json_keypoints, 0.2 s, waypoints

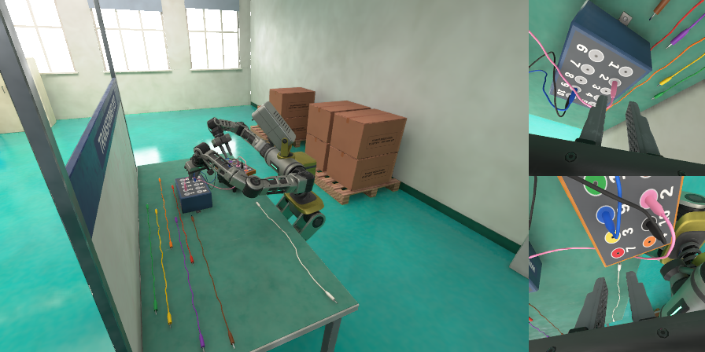R 310 -238 232, -26 47 -84, -95 -26 15, 24. L 560 -45 224, 19 -49 -85, 94 34 2, 24. Base. Camera 734 1214 858, -37 -81 -46, -91 41 2
{"right": {"points": [341.1, -294.9, 333.4, 331.1, -232.4, 229.1, 288.8, -243.8, 235.7]}, "left": {"points": [537.2, 13.7, 326.1, 581.2, -36.9, 224.1, 539.6, -52.2, 223.4]}, "base": [0.0, 0.0, 0.000]}

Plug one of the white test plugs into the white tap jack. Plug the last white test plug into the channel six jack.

{"right": {"points": [386.1, -236.0, 351.9, 375.2, -191.8, 238.6, 332.6, -199.5, 248.4]}, "left": {"points": [512.8, 61.1, 354.7, 555.6, 14.5, 250.4, 513.7, 0.1, 249.0]}}
